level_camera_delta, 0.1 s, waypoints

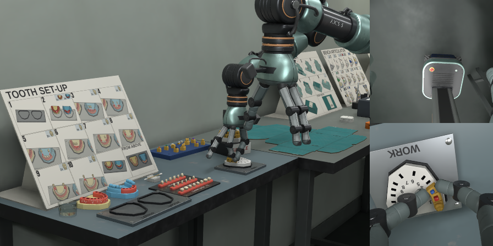R 155 434 1742, -1 100 -6, -69 -5 -73, 52, tips 0 -11 144, 12 12 144, -12 102 129. L 174 233 1148, 0 100 0, -56 0 83, 126, tips 0 75 145, 12 -74 147, -12 -74 147. Base. Camera 1293, 0 19 98, 100 -2 0

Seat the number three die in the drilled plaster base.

R500499500500500500501t500499500i500501500m500500500 L500500500500500500500 B500500500
